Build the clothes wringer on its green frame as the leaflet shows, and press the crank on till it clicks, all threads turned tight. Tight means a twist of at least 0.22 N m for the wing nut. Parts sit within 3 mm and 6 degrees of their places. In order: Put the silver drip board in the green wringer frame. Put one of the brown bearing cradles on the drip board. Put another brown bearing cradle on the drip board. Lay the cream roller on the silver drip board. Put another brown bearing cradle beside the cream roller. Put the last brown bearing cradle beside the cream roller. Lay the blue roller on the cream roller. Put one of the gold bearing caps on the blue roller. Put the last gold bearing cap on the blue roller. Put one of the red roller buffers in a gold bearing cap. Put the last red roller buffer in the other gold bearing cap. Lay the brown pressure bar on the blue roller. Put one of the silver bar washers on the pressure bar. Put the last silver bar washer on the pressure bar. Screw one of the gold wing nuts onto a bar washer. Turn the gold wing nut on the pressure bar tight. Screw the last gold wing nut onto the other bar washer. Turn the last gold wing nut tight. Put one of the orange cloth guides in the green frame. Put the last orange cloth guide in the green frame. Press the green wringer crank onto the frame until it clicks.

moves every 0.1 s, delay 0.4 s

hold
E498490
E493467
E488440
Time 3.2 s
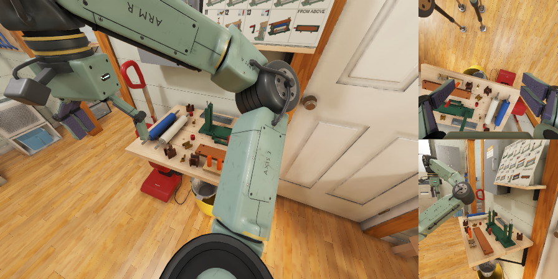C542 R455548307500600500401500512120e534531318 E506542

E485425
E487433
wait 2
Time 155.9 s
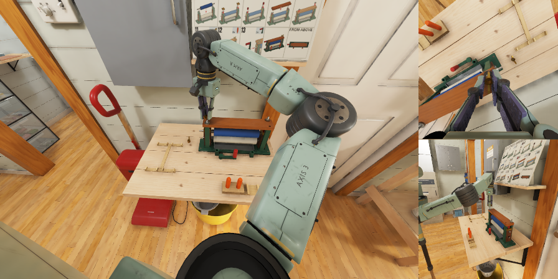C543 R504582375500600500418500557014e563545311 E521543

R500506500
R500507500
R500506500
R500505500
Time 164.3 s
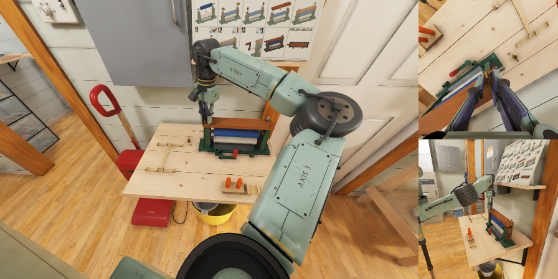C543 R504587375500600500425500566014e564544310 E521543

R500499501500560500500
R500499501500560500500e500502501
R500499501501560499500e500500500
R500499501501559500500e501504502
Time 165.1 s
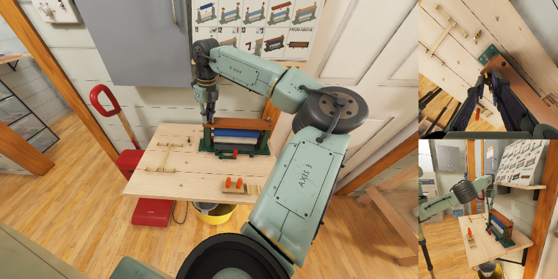C543 R504587375500600500583500556014e563541309 E521543

R501499501500560500500e500501500
R501499501500560499500
R501499500500559499500e500501501
R501499500500559499500e501500499
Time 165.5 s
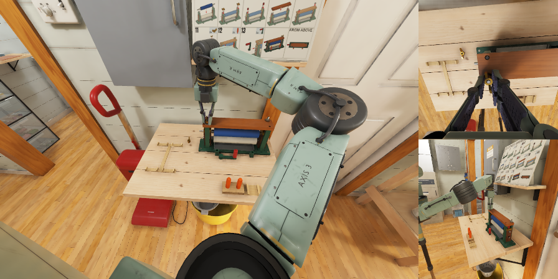C543 R504587375500600500596500474014e564542309 E521543

R501499500500559500500e500500500
R501499500500560500500e500499499
R501499500500556500500
R500499500500536500500
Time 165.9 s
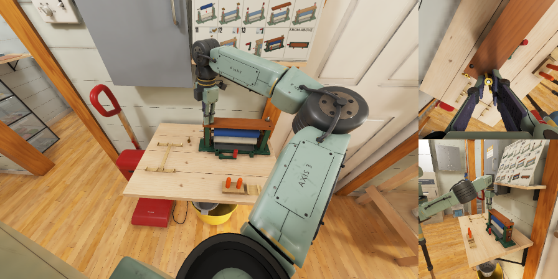C543 R504587375500600500543500410014e564541309 E521543

R500499500500514500500
hold
R500499500500500500500
R500499500500496500533
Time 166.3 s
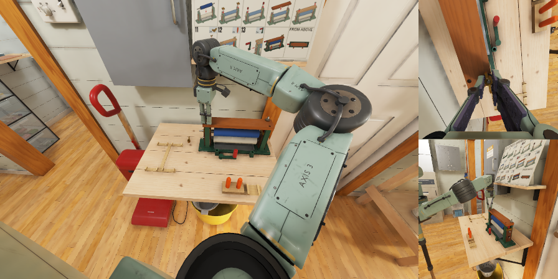C543 R504587375500600500464500407014e563540308 E521543

R500499500500476500500
R500499500500454500500
R500500500500443500500e503519509
R500501500500441500500
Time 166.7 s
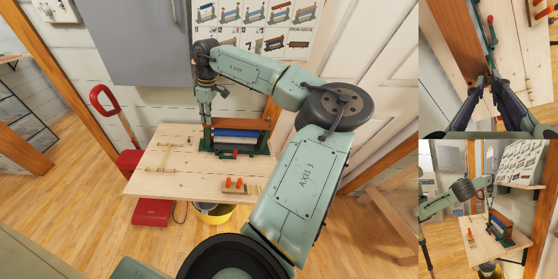C543 R504587375500600500459500409014e563539308 E521543

R500501500500440500500
R500500499500439499500
R500500500500440499500
R500500500500440500500
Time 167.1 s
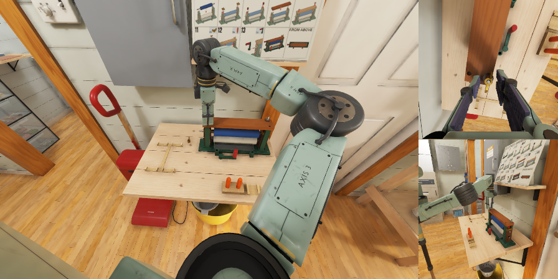C543 R504587375500600500522500403037e564544310 E521543

R500500500500441500500e500501500
R500500500500441500500
R500500500500441500500e500500500
R500500500500441500500e500497499
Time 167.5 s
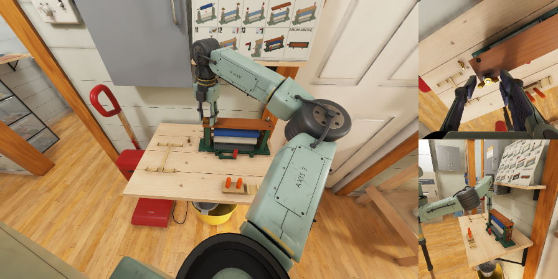C543 R504587375500600500590500456047e564550312 E521543

R500500500500441500500
R500500500500441500500e500500500
R500500500500441500500e500497499
R500500500500440500500
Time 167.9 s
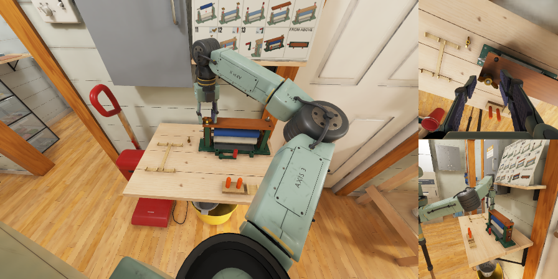C543 R504587375500600500592500540047e564551313 E521543

R500500500500441500500e500500500
R500500500500441500500e500498499
R500499500500441500500
R500500500500441500500e501500499
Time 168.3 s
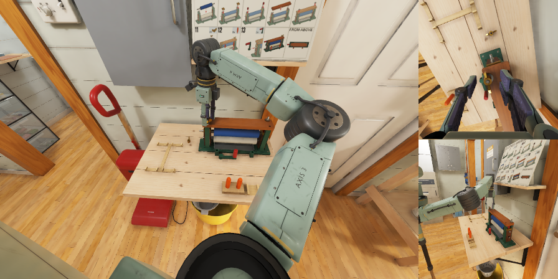C543 R504587375500600500529500596047e564550313 E521543

R500501500500440500500e500498499
R500500500500441500500
R500499500500440500500e500498499
R500500501500441500500
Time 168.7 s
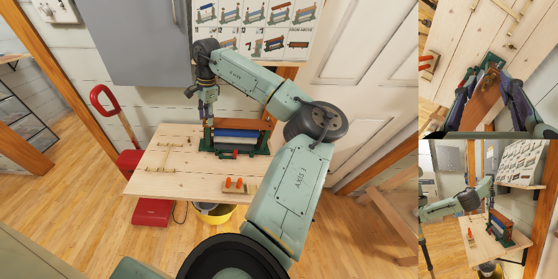C543 R504587375500600500446500584047e564551313 E521543

R500500500500439500500
R500501500500443500500
R500501500500465500500
R500499500500487500500
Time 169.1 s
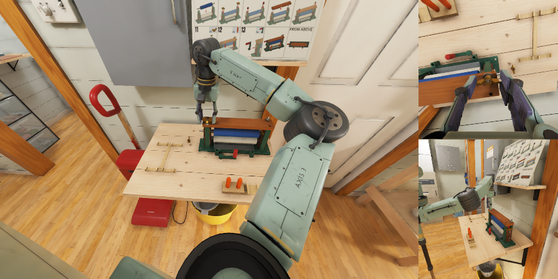C543 R504587375500600500401500515047e564551313 E521543

R500500500
hold
hold
hold
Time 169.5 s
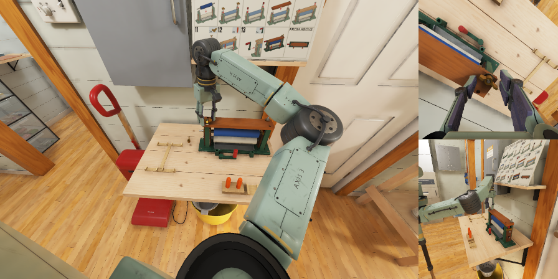C543 R504587375500600500412500452047e564554314 E521543

R500500500500500500465
hold
hold
hold
hold
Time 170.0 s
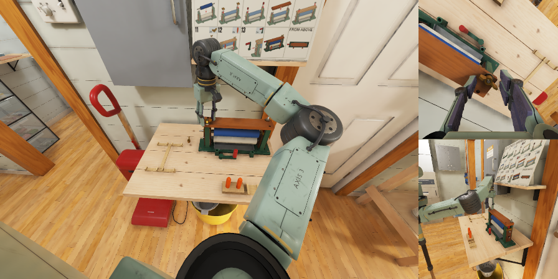C543 R504587375500600500412500452047e564554314 E521543

hold
hold
hold
R500499500500513500500
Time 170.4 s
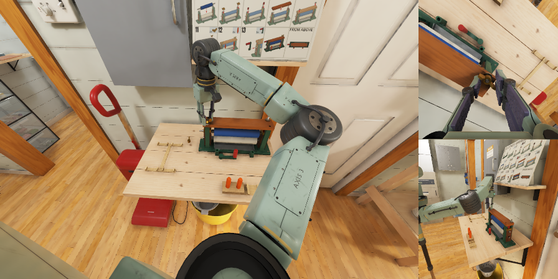C543 R503587375500600500413500451026e564554314 E521543

R500499500500536500500e501488495
R500499500500553500500
R500499500500558500500
R500499500500560500500
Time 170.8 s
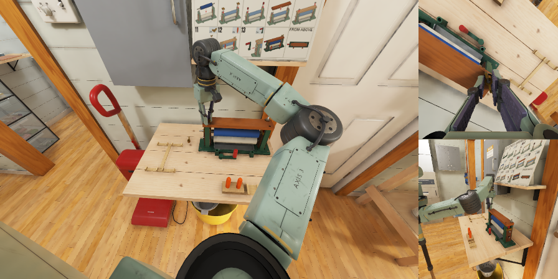C543 R504587375500600500412500453014e564554314 E521543

R500499500500560500500
R500499500500561500500
R500499500500558500500
R500499500500559500500
